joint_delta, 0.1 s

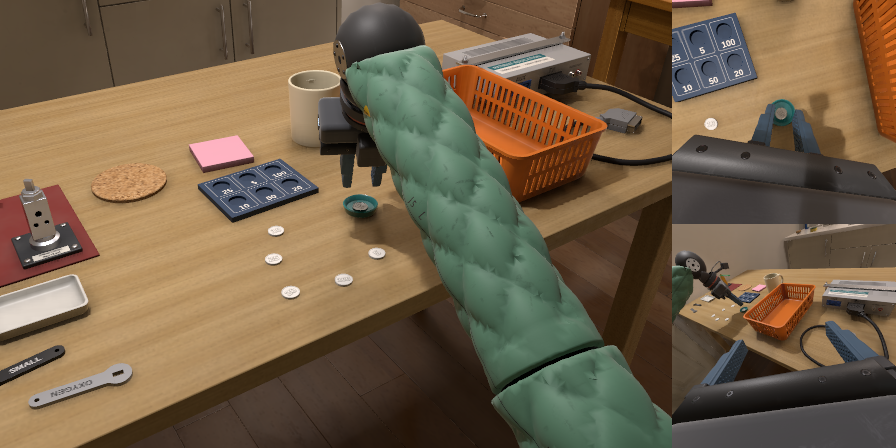R joints -19 18 30 131 -109 60 -40, 560 -441 191, 84 44 -31, 47 -88 2, 110. L joints 24 -7 -17 91 8 -92 164, 837 -41 53, 34 -24 -91, -59 -81 0, 26. Torso joints 786. Camera 328 457 457, 62 -55 -56, -66 -75 1

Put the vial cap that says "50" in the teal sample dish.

L504505500545506453507534
